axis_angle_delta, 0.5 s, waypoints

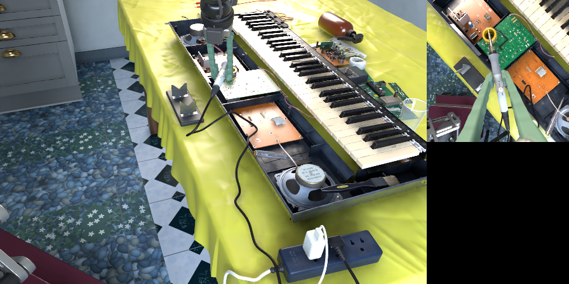R 503 580 128, -5 30 -95, 97 24 2, 15. Camera 839 -168 584, -33 70 -64, 90 44 1

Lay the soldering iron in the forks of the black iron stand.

position: -7.2 -1.3 0.0; rotation: -0.03 0.33 0.95 21.1; gripper: 0.0
